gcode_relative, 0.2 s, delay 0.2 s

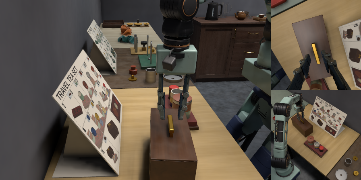R 515 295 186, 0 1 -100, 99 -14 0, 37. Base. Camera 659 846 518, -7 -90 -43, -100 8 0

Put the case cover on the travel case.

G91 G1 X-0.1 Y-1.2 Z-4.1
